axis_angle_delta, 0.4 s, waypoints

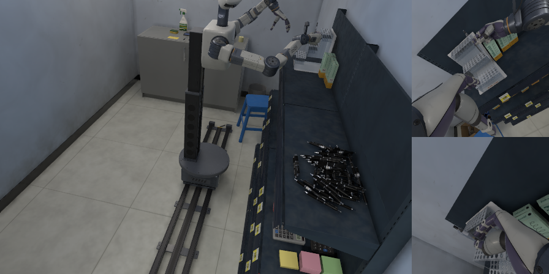R 673 223 1374, 3 100 0, 100 -3 -4, 5, tips 13 34 125, 23 54 126, 6 55 125, -10 43 57, -22 41 52. L 430 301 1349, 0 0 -100, -100 0 0, 96, tips 15 12 123, 21 -106 124, 4 -106 125, -13 -107 122, -28 -104 102. Base. Camera 365 -1946 1890, -15 80 -58, 97 23 6

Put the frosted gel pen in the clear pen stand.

right position: -0.2 0.0 -1.9; rotation: 0.47 -0.67 0.58 0.9; gripper: 0.0; thumb: 0.2 1.1 -0.3; index: -0.1 -0.4 -0.2; middle: -0.1 -0.5 -0.3; ring: 0.0 0.0 0.0; little: 0.1 0.0 -0.1
base: 0.0 0.0 0.0
